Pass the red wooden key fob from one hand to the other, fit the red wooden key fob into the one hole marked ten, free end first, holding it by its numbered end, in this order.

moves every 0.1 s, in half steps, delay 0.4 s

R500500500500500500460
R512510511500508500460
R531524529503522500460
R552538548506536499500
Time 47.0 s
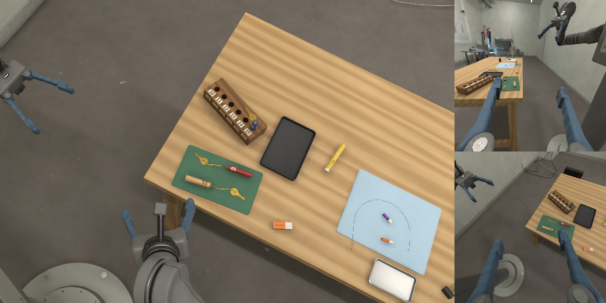C566 R493736311494573568598491519124e541733211 L422768383585507447447511416124e326789349

R565550560507546497460
R571554566507550497460
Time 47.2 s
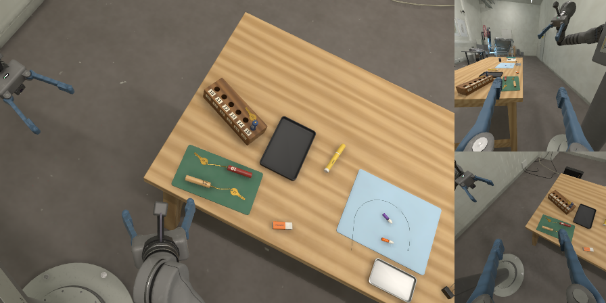C566 R493736311494573568598491519124e541733211 L422768384585507447447511416124e326789349

R574558569507554497460
R577560568508554499500
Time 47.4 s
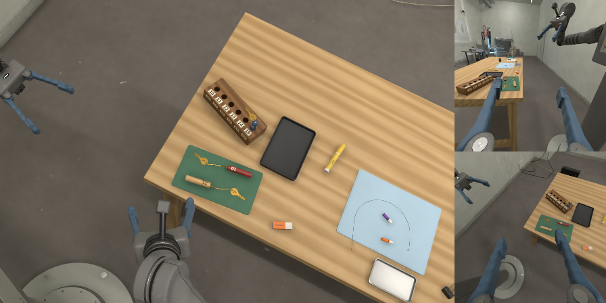C566 R495737313497573568599491514098e541733212 L422768383585507447447511416124e326789349

R577560568508556499500e499496550
R577560568508554499500e504452547
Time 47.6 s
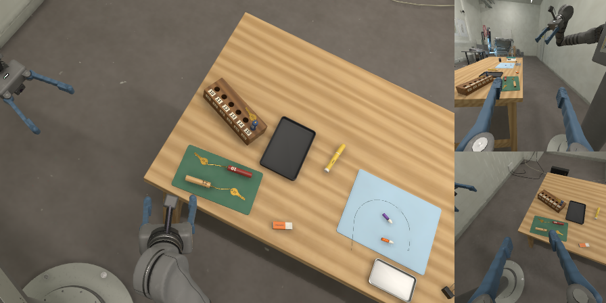C566 R500741318506572569600490501084e541735214 L422768383585507447447511416124e326789349

R574560569508556496500e507394549
R575562567508554496500e502352560
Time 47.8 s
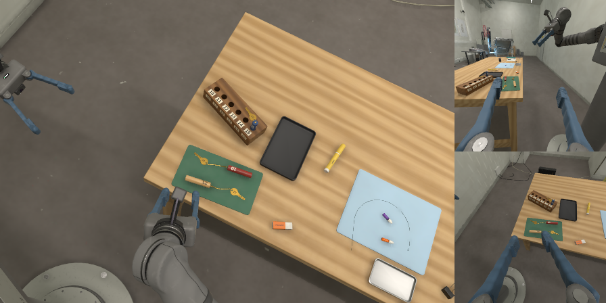C566 R506746323516571569599490487044e541736217 L422768383585507447447511416124e326789349

R577564564508554496500e491340576
R581564559507556497500e478354592
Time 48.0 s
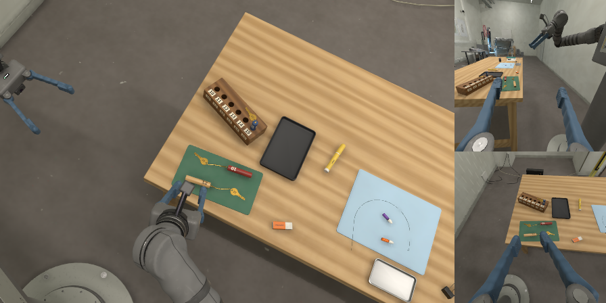C566 R512751328526569567596491473044e541737221 L422768383585507447447511416124e326789349

R582566557508556499500e466384605
R580564556508556499500e457420614
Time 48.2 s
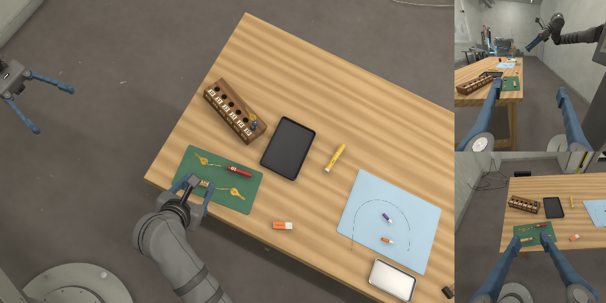C566 R517756334536568564591491459044e541732225 L422768383585507447447511416124e326789349

R578566557507556497500e455458617
R576568555507554497500e452490618
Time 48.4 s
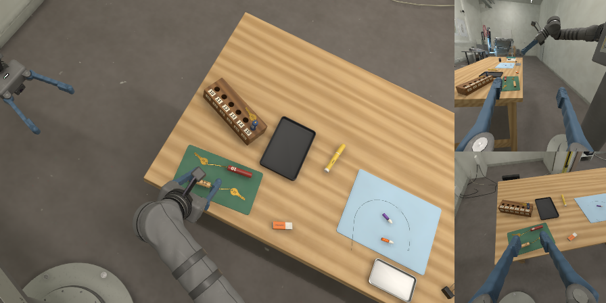C566 R523761339545566559584491446044e541719230 L422768383585507447447511416124e326789349

R573572556507554497500e446506619
R571574552507554497500e441514620
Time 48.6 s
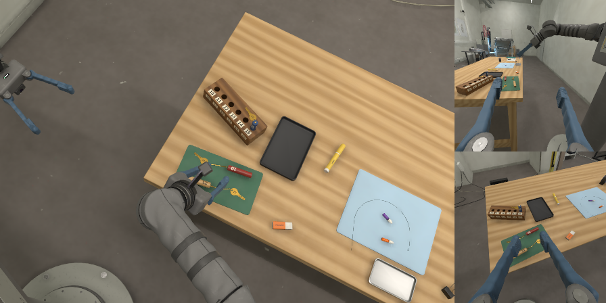C566 R529766344554565553575492434044e539709238 L422768383585507447447511416124e326789349

R569576551507556497500e431520620
R568578550507556497500e424532620
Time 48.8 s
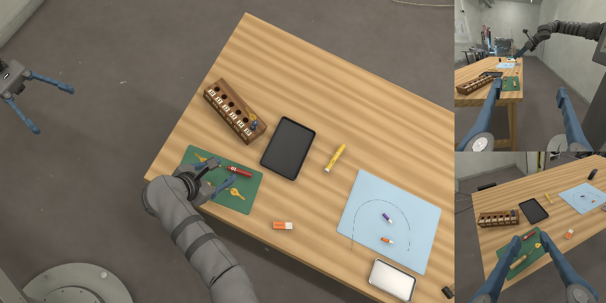C566 R535771348562564546564493424044e535705247 L422768383585507447447511416124e326789350

R566580546509554497500e422556612
R561586542509554497500
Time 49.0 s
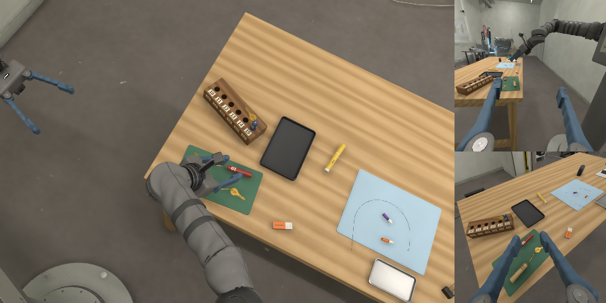C566 R541777352568563538553494415044e532705256 L422768383585507447447511416124e326789349

R557588537509554497500
R551590528507546497500
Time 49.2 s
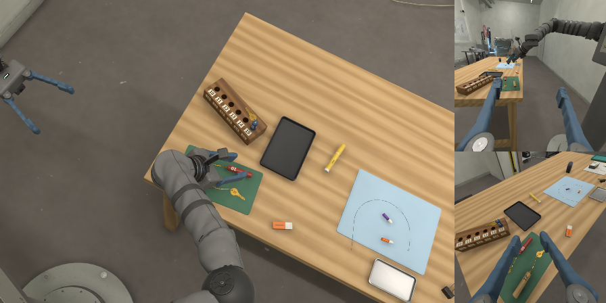C566 R546783356573562528540495408044e527707265 L422768383585507447447511416124e326789349

R542588520506532499500
R530570509
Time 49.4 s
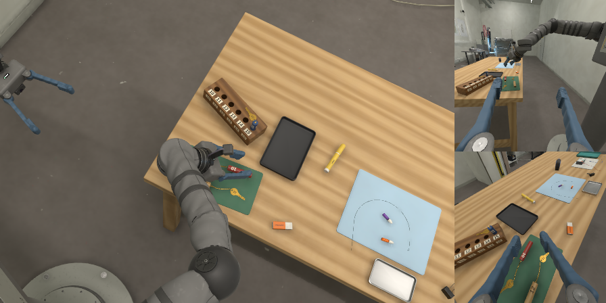C566 R552789360577561518526496403044e521710274 L422768383585507447447511416124e326789349

R517544504
hold
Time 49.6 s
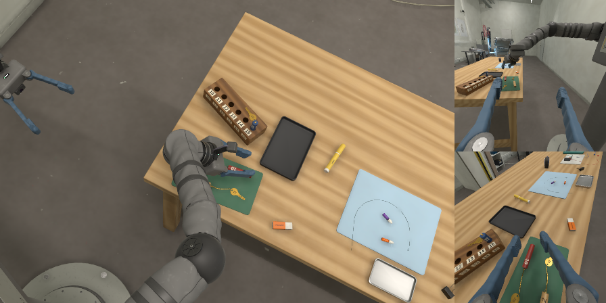C566 R556796363579560508511498401044e515717282 L422768383585507447447511416124e326789349

R502508501
hold
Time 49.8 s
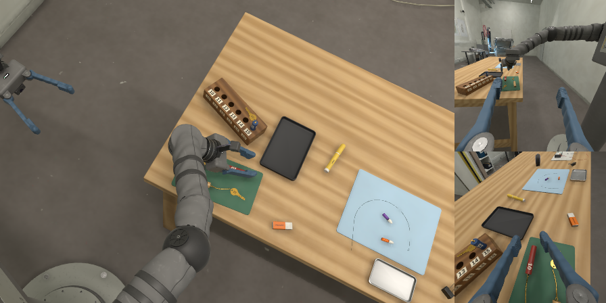C566 R560803365580560501502499400044e508726287 L422768384585507447447511416124e326789349

hold
R500504500
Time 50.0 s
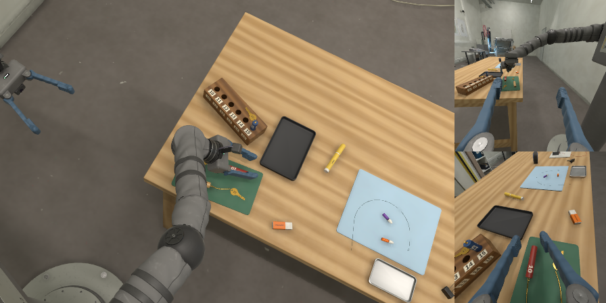C566 R561807365580560501501500400044e506731289 L422768384585507447447511416124e326789349

R500518500
R498536499
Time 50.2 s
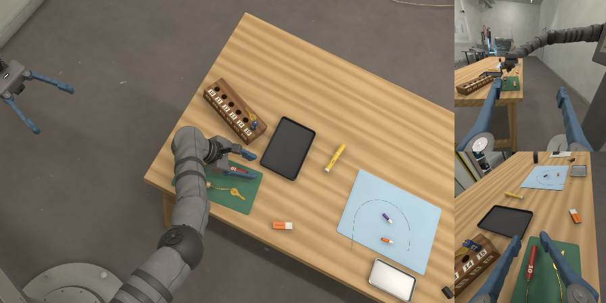C566 R561807365580560501501500400044e506732289 L422768383585507447447511416124e326789349

R497554500
R496564499
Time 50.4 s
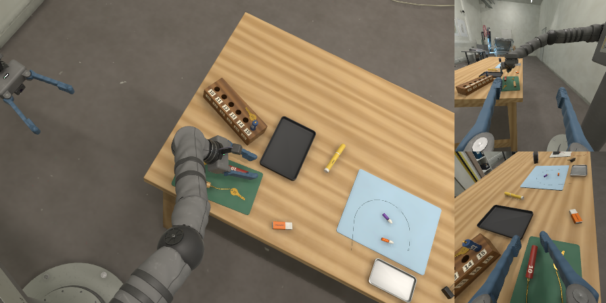C566 R561807365580560501501500400044e506732289 L422768383585507447447511416124e326789349

R497558500
R498548499
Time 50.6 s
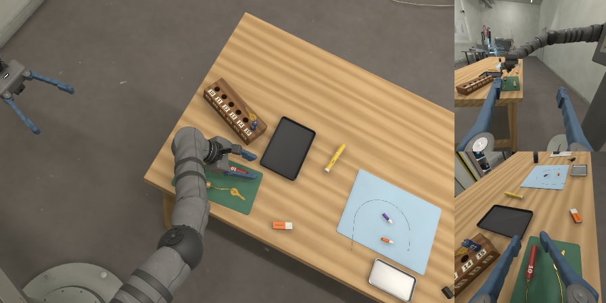C566 R561808365580560501501500400044e505733289 L422768383585507447447511416124e326789349

R500530500
hold
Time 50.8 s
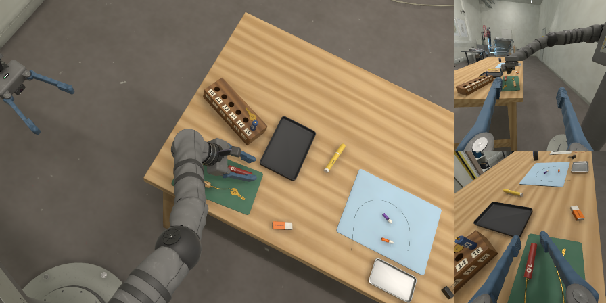C566 R561812365580560501501500400044e504736289 L422768383585507447447511416124e326789349

hold
hold
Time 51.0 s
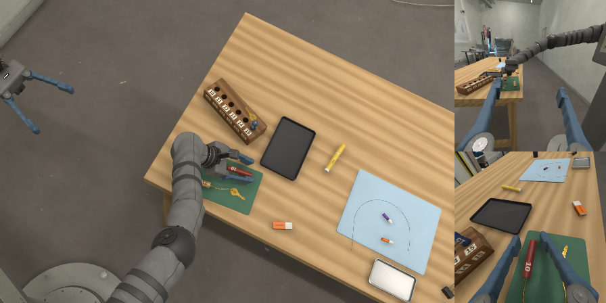C566 R561817365580560501501500400044e502740290 L422768383585507447447511416124e326789349

hold
R500502500
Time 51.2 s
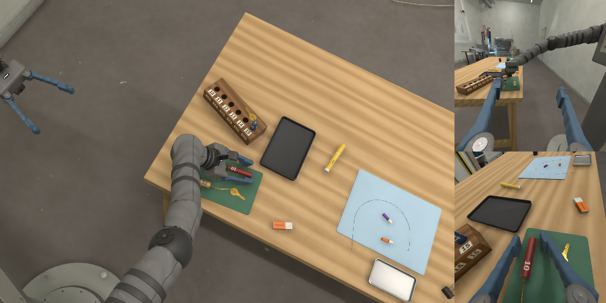C566 R561820365580560501501500400044e501742290 L422768383585507447447511416124e326789349

R500504500
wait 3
R500500500500500500460 L500500500500500500460
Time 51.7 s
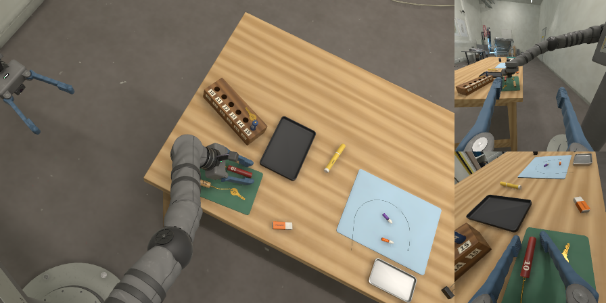C566 R561820365580560501501500400044e500743290 L422768383585507447447511416124e326789349

R500500500500500500460 L500500500500500500460
R500500500500500500460 L500500500500500500460
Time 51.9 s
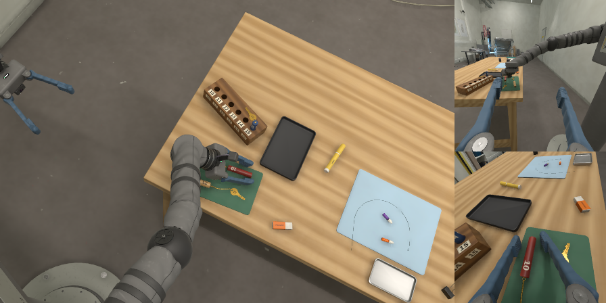C566 R561820365580560501501500400044e500743290 L422768383585507447447511416124e326789349

hold
L500500500500500500460
R500500500500500500474 L500500500500500500460
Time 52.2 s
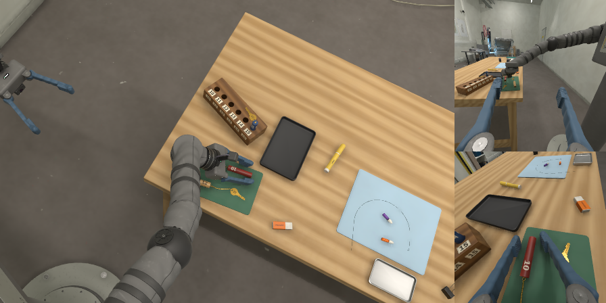C566 R561821365580560501501500400044e500743290 L422768383585507447447511416124e326789349

L500500500500500500460
L500500500500500500460
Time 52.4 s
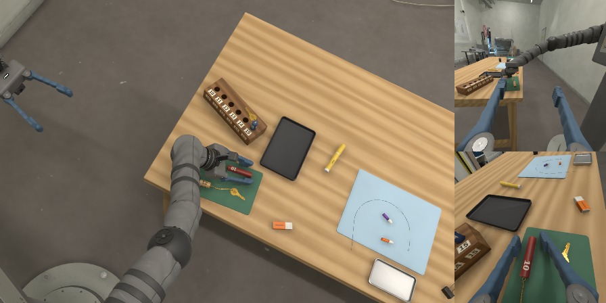C566 R561821365580560501501500400037e500743290 L422768383585507447447511416092e326789349

hold
L500500500500500500465
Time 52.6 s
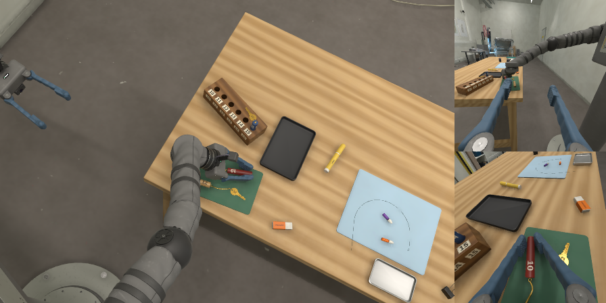C566 R561820365580560501501500400017e500743290 L422768383585507447447511416084e326789349

hold
hold
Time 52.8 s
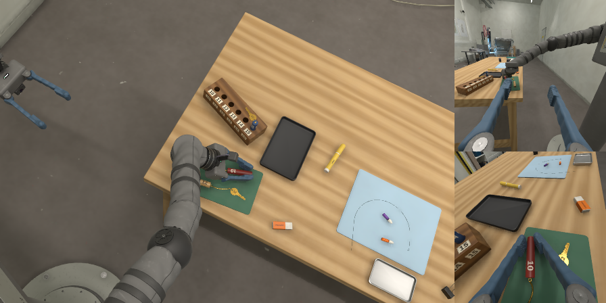C566 R561820365580560501501500400017e500743290 L422768383585507447447511416080e326789349

R500496500 L504500501
R500476500502500501500 L523500502507500497500
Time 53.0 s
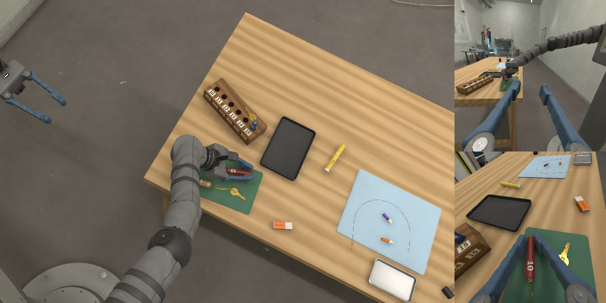C566 R561820365580560501501500400017e500743290 L422768383585507447447511416036e326789349

R499452502505500503500 L548500502515500496500
R499440504515498510500 L577498502525502496500
R497442505526494518500e582420450 L598498503531502495500
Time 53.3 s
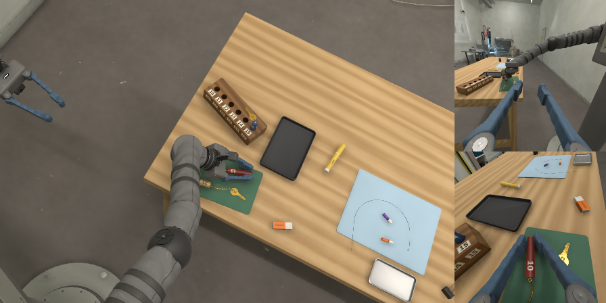C566 R561820365580560501501500400017e500743290 L422768383585507447447511416036e326789349

R494448505536492525500e590418434 L613498503536502494500
R491450506541490529500e591428422 L620498503537502492500
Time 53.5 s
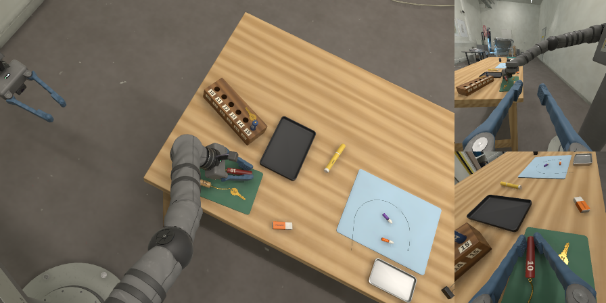C566 R561819365580560501501501400017e500743290 L423769384585507447447513416036e326789350

R489450509542490531500e586444416 L623498503540502491500
R488450511542490531500 L624498504540502491500
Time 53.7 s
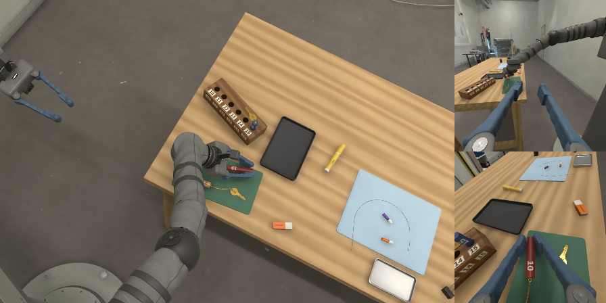C566 R560814365578562504502504400017e504738289 L429768384584510447446519418036e329790352

R486450512542490531500 L624498504540500491500
R484450513544490531500 L624498504540500491500e589496533
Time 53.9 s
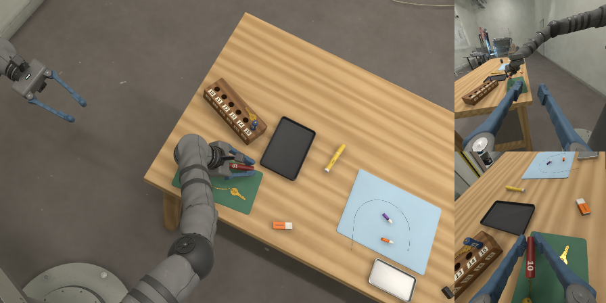C566 R560810366574566512503514401017e511732284 L438768384584513448446528420036e334789355

R484450513544490531500 L625500502540500491500
R484452513544490531500 L627500503540502491500
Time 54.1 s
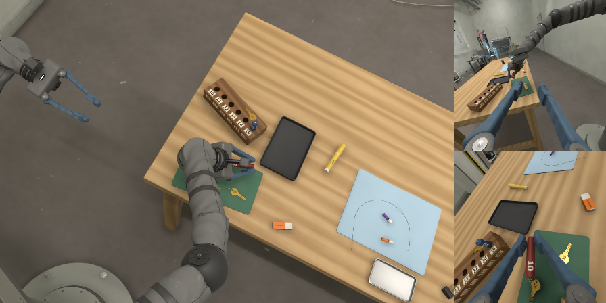C566 R559806366568570521504525403017e518727278 L447768384584517448446537424036e340789359

R481452516543490530500 L625500502540502491500
R479452517544490528500 L625500502540502491500
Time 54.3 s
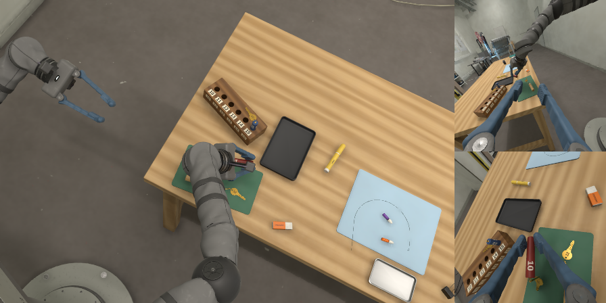C566 R558803367562572531504536407017e523724272 L457768385584520450446546429036e347789363

R477452518544490528500 L626502500541500490500e593484516
R476454517544490528500 L626502500541500490500e595484510
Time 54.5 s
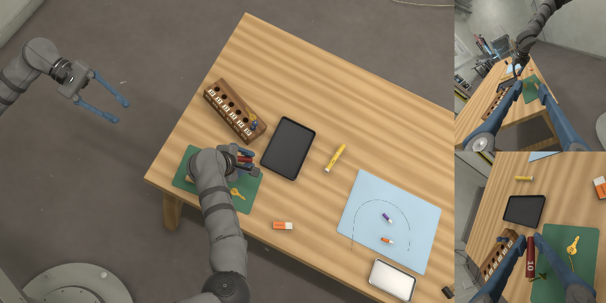C566 R557799368555573541503547412017e528724265 L467768385584524452447555435036e354788365

R475454519544490528500 L626504498540500491500e596482506
R472456519544490528500 L626504498540502491500e594478505
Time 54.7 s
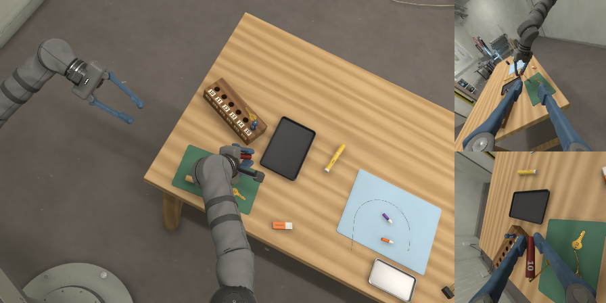C566 R555795370548572550501557418017e532725258 L477768385584527453448562442036e361787368

R468458522543490530500 L625506495540502491500e594476502
R467460523543490530500 L625506495540502491500e593476496
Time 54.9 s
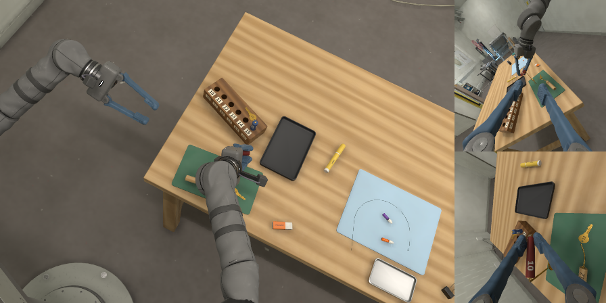C566 R553791371542569559498566425017e534727253 L486768385585529456449570449036e368785370

R464462524543490530500 L621508491538500490500
R464464524544490528500 L615510490537500492500
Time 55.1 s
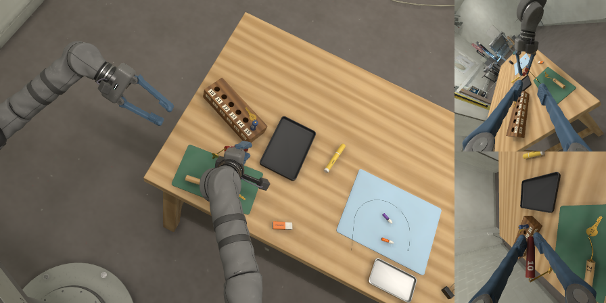C566 R551788372535565568495574432017e536730248 L496769385585532459451576457036e376784370

R464466524544490528500 L600514487532500493500
R465470522541490526500 L578514486526500494500
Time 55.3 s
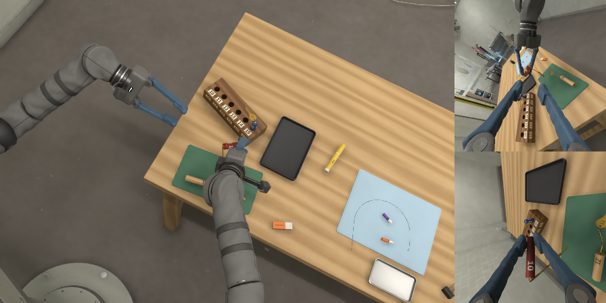C566 R549785374528559576490580441017e537733243 L506769385586534461452581466036e383782371

R474478516531494519500 L551512489517500497500
hold
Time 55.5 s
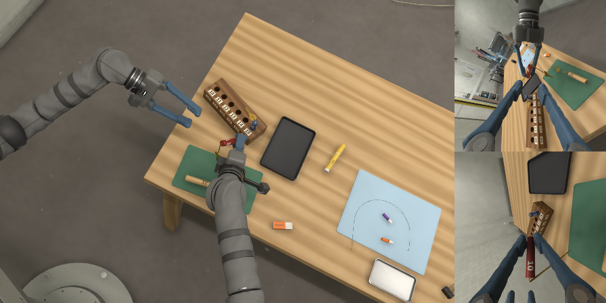C566 R546782376522553582485585450017e537737240 L515769384586536464454585475036e390780371

hold
hold
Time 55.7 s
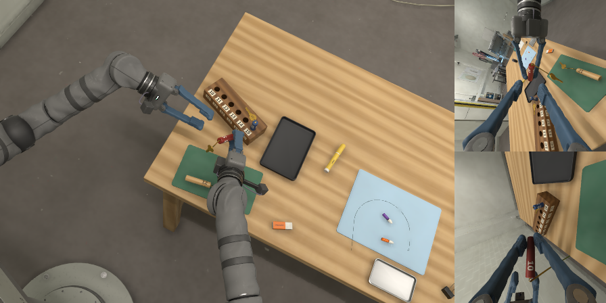C566 R543779378516544588479589459017e537742238 L523770383587537467456588483036e396778370

hold
hold
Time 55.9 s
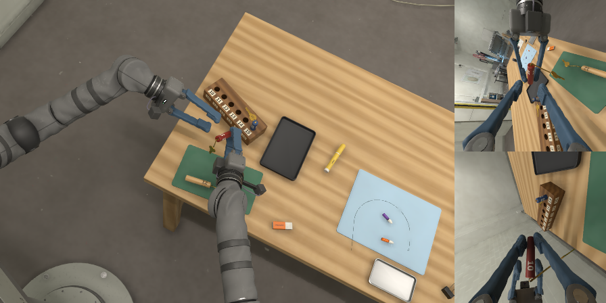C566 R541777379512537592475591466017e536747236 L527771382587538469456589487036e400777369

hold
hold
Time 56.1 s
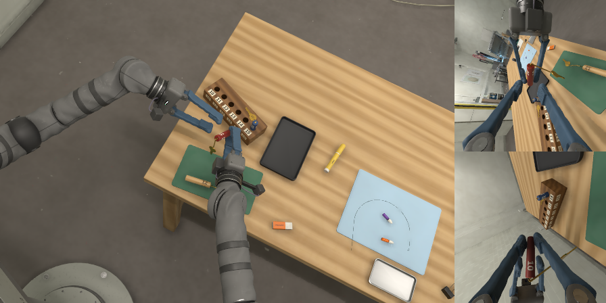C566 R541777379511536593474591468017e536749236 L528772382587538469456589488036e401777369

hold
hold
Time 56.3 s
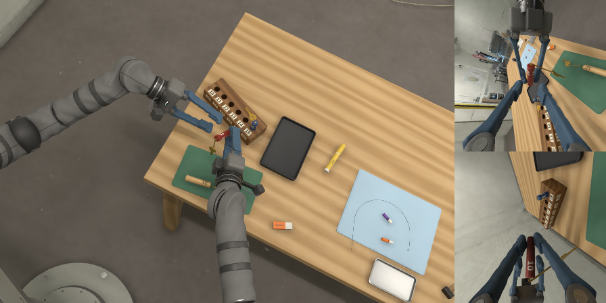C566 R540777380511535593474591468017e536749236 L528772382587538469456589488036e401777369

hold
hold
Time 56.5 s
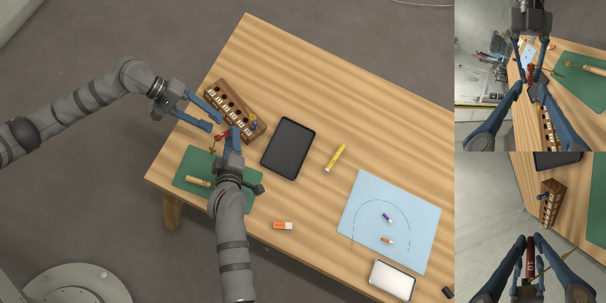C566 R540777380511535593474591468017e535749236 L528772382587538469456589488036e401777369

hold
hold
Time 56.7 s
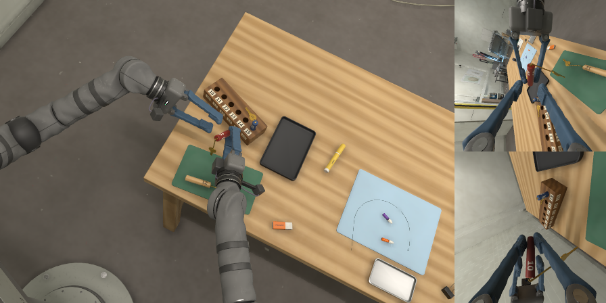C566 R540777380511535593474591468017e535749236 L528772382587538469456589488036e401777369

hold
hold
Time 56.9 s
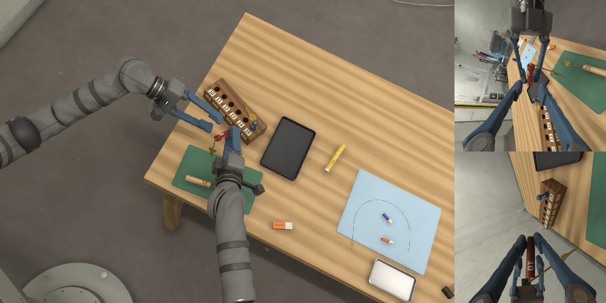C566 R540777380511535593474591468017e536749236 L528772382587538469456589488036e401777369

hold
hold
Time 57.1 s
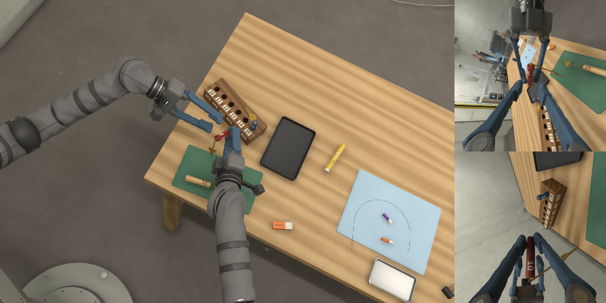C566 R540777380511535593474591468017e536749236 L528772382587538469456589488036e401777369

hold
hold
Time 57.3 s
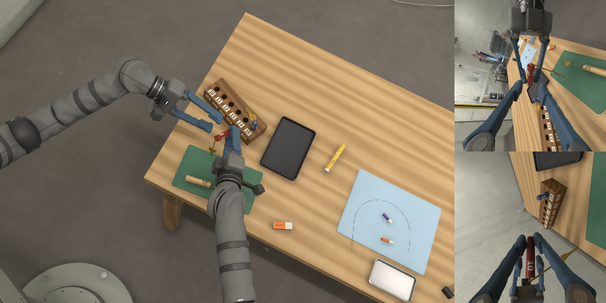C566 R540777380511535593474591468017e536749236 L528772382587538469456589488036e401777369

L510498475491500509500
L520496453483502517500
